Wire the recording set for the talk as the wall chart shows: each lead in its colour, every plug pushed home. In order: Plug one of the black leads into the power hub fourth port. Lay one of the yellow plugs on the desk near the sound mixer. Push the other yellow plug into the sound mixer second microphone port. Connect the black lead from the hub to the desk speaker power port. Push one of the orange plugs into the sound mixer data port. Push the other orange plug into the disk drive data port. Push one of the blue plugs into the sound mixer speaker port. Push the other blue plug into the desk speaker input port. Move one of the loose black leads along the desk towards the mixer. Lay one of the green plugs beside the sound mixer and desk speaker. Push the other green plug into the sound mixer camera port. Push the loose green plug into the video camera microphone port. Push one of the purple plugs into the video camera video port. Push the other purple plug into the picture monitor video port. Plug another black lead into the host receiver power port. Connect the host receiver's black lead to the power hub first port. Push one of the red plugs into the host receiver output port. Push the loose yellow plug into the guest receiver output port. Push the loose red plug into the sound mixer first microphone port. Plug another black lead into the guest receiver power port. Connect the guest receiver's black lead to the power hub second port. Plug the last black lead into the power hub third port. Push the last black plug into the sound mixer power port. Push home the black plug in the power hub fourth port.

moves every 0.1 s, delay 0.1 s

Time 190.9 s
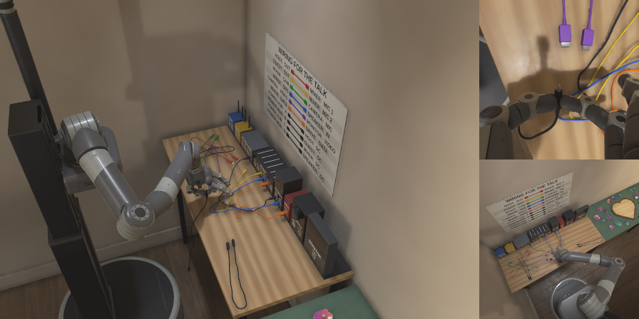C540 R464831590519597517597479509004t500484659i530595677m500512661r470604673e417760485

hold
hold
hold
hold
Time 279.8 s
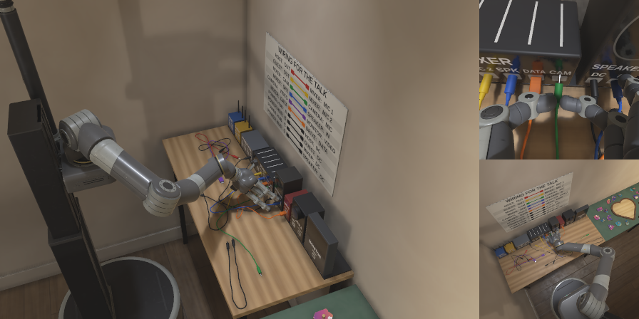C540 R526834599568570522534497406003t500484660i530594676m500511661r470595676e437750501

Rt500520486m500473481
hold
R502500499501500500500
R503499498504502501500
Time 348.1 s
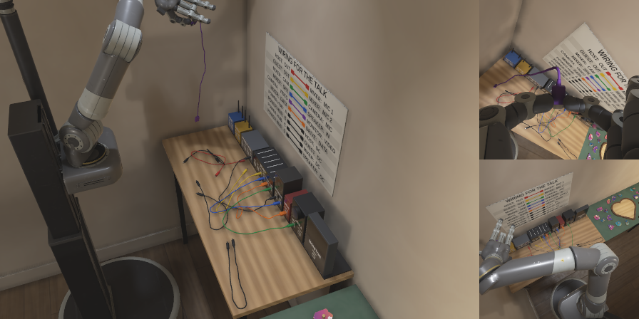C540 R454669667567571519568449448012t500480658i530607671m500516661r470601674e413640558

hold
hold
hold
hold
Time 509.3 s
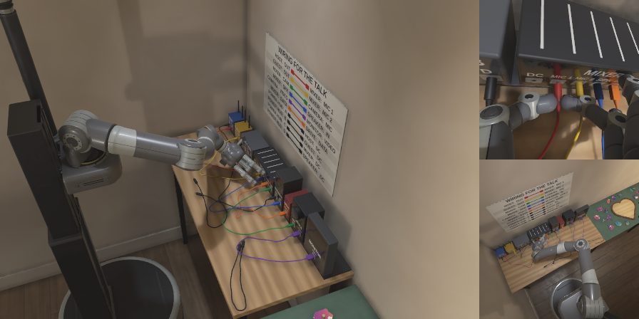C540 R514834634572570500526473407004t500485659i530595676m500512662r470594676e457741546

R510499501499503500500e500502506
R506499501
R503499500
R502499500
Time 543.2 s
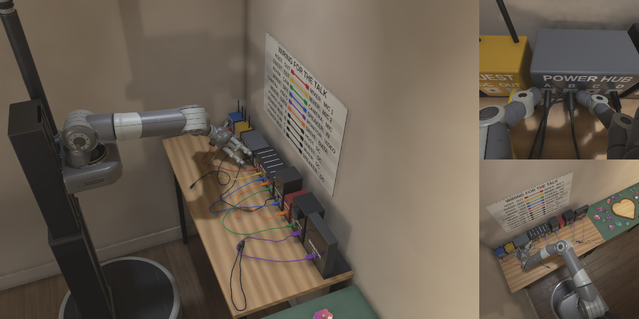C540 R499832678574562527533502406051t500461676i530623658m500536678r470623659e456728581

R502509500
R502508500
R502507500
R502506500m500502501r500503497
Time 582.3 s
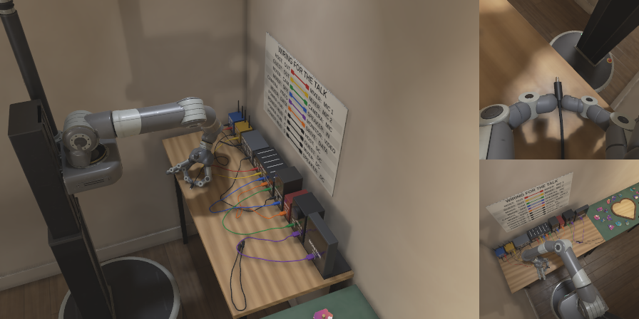C540 R445843618467577446409490540005t500485659i530625657m500513661r470625657e456722584

Rt500508494i500495504m500484490r500496504
Rt500514490i500493506m500476483r500492507
Rt500516489i500493506m500475482r500491507
Rt500517489i500492506m500473482r500492507
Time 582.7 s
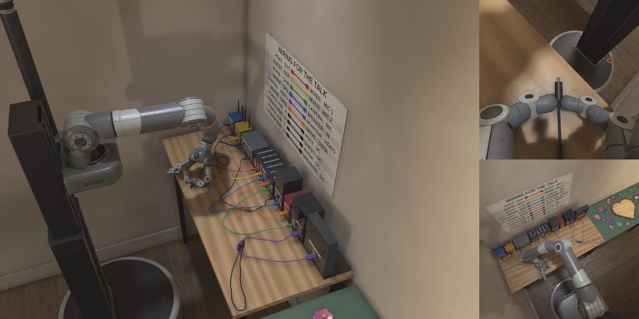C540 R445843618467577446409490540004t500485658i530620661m500512661r470620661e456722584

Ri500492506r500492506
Ri500492506r500492506
Ri500492505
Rt500518488i500492505m500474481r500492506
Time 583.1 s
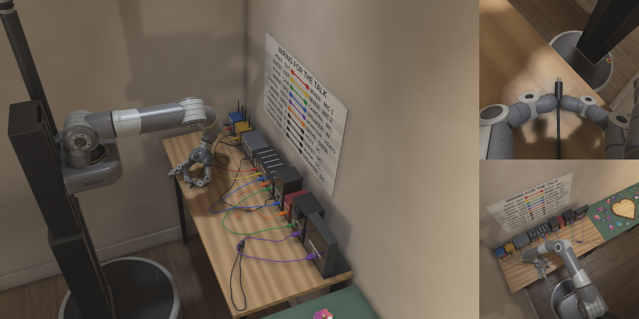C540 R445843618467577446409489540004t500485659i530611668m500512661r470615665e456722584

R500499499499500499500
R500488499i500494503
R501475500499499499500
R504464503500490499500t500516489i500495503m500475483e498473502
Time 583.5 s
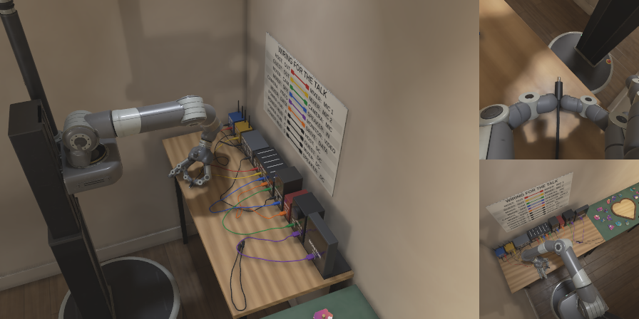C540 R445839618468577446409490540004t500485659i530602673m500512661r470609670e456720584

R507459507500480500500t500514491i500494503m500479487e495472508
R515468513499473500500t500515489i500496502m500477484e492480517
R523481518499470500500t500517488m500475482e492493521
R525491521499470500500i500499500m500474481e493501520
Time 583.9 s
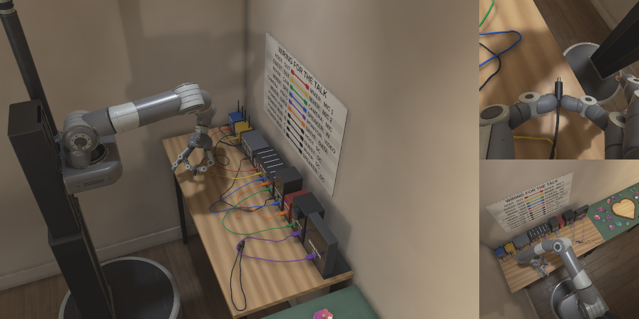C540 R452824623491578438401490503004t500485659i530597676m500512661r470608671e453709589

R523496521499470500500i500499500e494504517
R521497520500469500500i500498500e496505513
R519497521500469499500e498504506
R518498520500469499500e500505502
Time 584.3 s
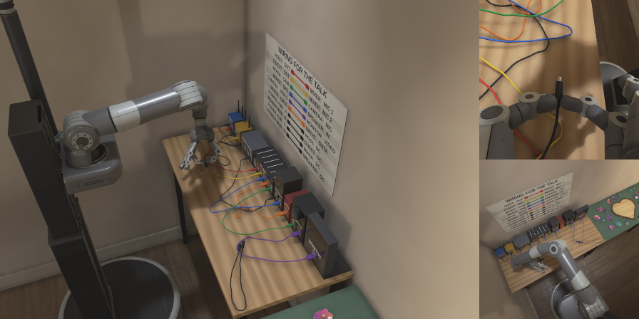C540 R462822631515578439408489463004t500485659i530594676m500512661r470608671e451710594

R517498520500468499500e502505497
R517498520501469499500e504504491
R516499520501469500500e505506489
R516500521501469500500e507510484
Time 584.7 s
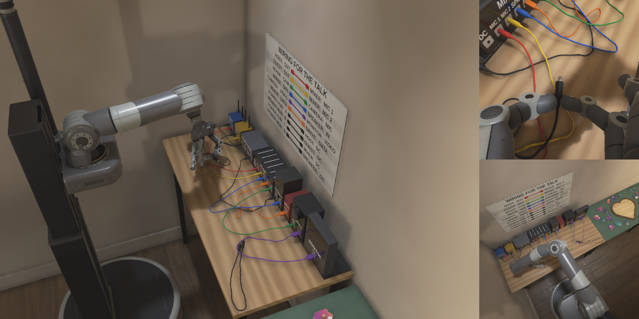C540 R470821641542577453435490425004t500485659i530594676m500512661r470608671e452712593

R516500522501469500500e508510480
R516500523501470500500e507510481
R515501523501471499500e507511479
R513503524501472499500e506513481
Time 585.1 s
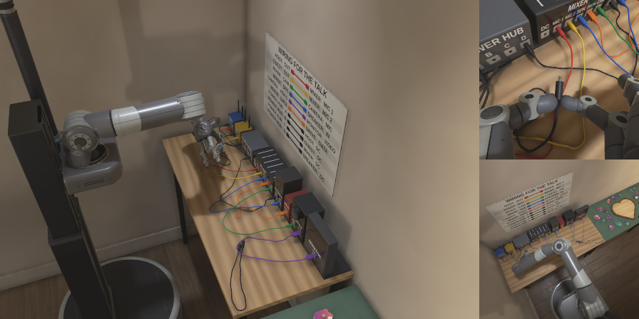C540 R477821651558578476475490404004t500485659i530594676m500512661r470608671e455716586

R511505525501474500500e506515480
R511509526501475500500e505516483
R512513526501477500500
R517519522501482500500
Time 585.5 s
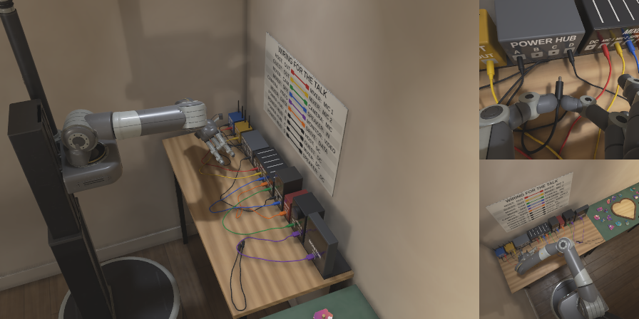C540 R483824663563578500513489401004t500485659i530594676m500512661r470608671e457722579

R522521517502487500500e501519492
R521522512501492500500e500519495
R518519508e499515500
R510511504t500518487m500474482
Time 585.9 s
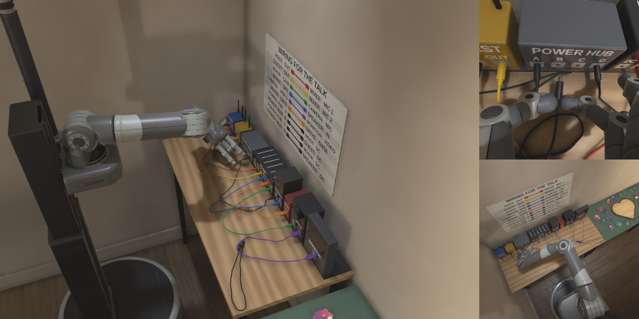C540 R492832671562577510529489405004t500485659i530594676m500512661r470608671e457729578

R503504501501500500500m500473481
Rt500517489m500474483
R500500499t500514491i500497502m500479487r500499501
Rt500511493i500495502m500484491r500497501
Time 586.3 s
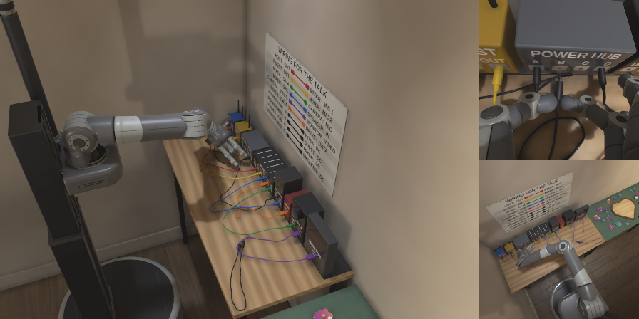C540 R493834671562577511529490405004t500485659i530594676m500512661r470608671e457732578

Rt500510494i500498501m500486492r500499500
Ri500501500r500499500
R502501500501499501500i500503499r500495502
R506501501504498503500
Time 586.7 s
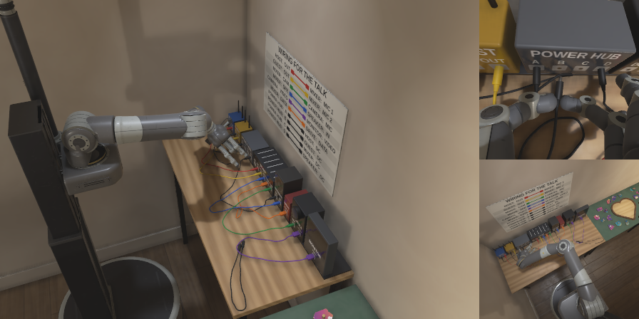C540 R494834671562578512529491405004t500485660i530593677m500511661r470603672e457732577

R508501502506497503500r500494503
R508501501t500512492i500501499m500484490r500494503
R505500502t500510493m500486492
R506500503
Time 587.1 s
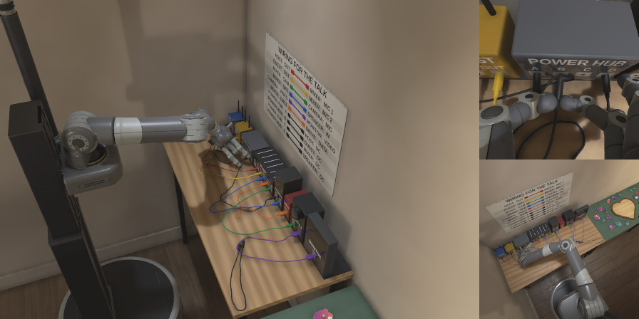C540 R497834672559579517532497405004t500485660i530594676m500511661r470596676e458732574

R506500502
Rt500511493m500485491
Rt500513492m500482489
Rt500515490m500480487
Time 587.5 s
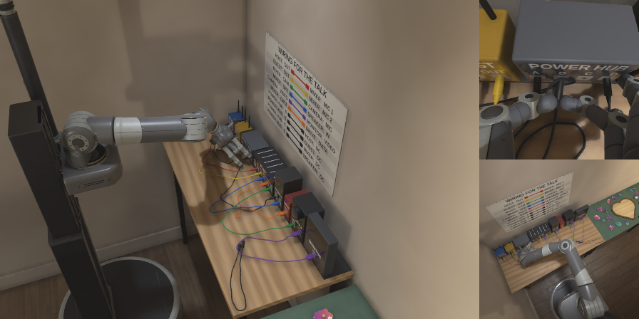C540 R497834673559579517532497405004t500485660i530594676m500511661r470596676e458732574

Rt500516489m500477485
R501500499t500518487m500474482
R496500497t500519487m500473481
R490500495
R488500495m500474482r500499500e500502496
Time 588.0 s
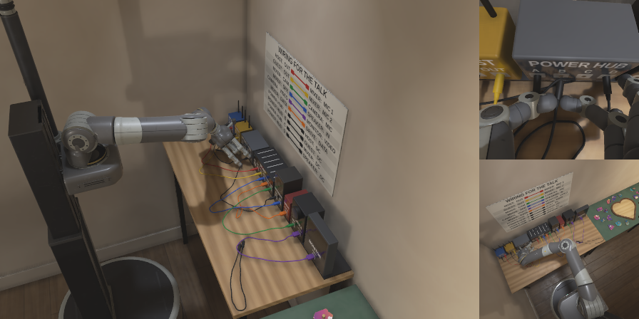C540 R496835672559579517532497405003t500485660i530594676m500511660r470595676e458732574

R489499496t500516489i500498501m500479486r500497501
R491497496t500513492i500495502m500484491r500495502
R493494498t500511492i500497502m500487493r500497501
R498490500i500500501r500500499
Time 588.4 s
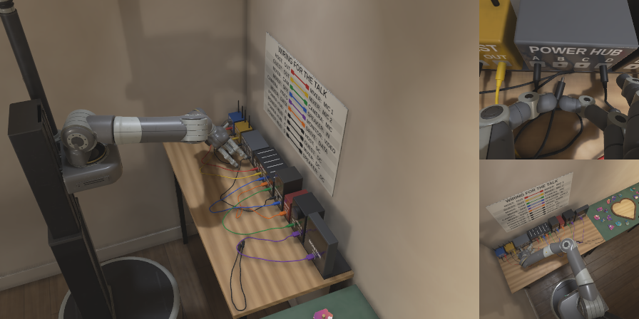C540 R492833670559579517532497405003t500484661i530591677m500510660r470592678e458732572

R503490501i500502499r500502499
R508493503
R511496504
R510499504i500502499r500501500
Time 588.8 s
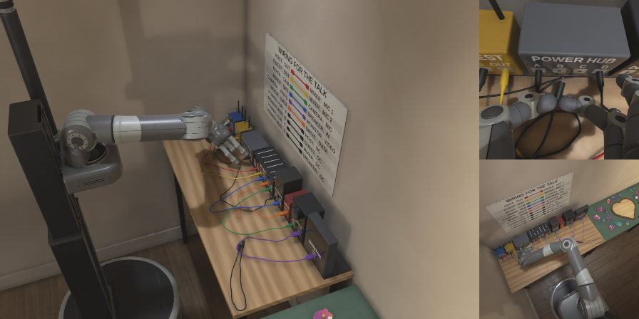C540 R494830671559579517532497405003t500484661i530592677m500510660r470593677e458729572

R507502503e500505501
R503506502e499509502
R502507500
R501506500
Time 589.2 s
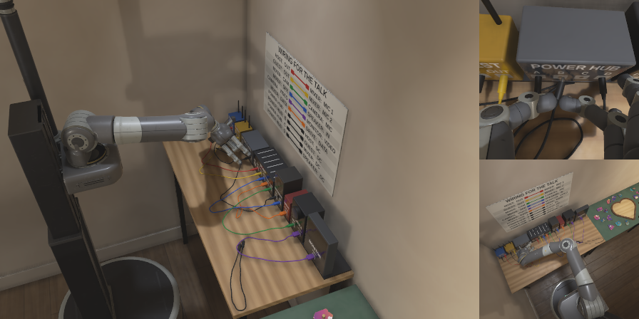C540 R497831672559579517532497405003t500484661i530594676m500510660r470594677e458731573

R499508499
R500505500
R500503500
hold
